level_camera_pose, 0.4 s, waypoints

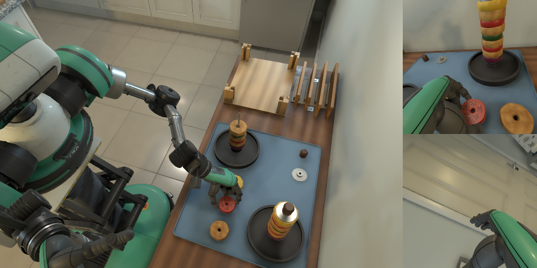R -127 395 48, 98 -17 -1, 1 11 -99, 96, tips 15 -12 123, 21 106 124, 4 106 125, -13 107 122, -28 104 102. L 31 823 320, 7 91 -42, -99 0 -17, 31, tips 15 -15 124, 15 -78 126, 6 -44 70, -10 -40 62, -21 -39 56. Base. Camera 855, -5 82 58, 100 6 0
R468599262598483499501511401096t500500500i500500500m500500500r500500500l500500500 L508706330507591458401500483031t500500500i500500500m500500500r500500500l500500500 B500500500

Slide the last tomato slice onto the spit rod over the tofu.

R468599262599483499501511401096 L510688340507591459401500483016t500492499i500507499m500500496r500499497l500500497
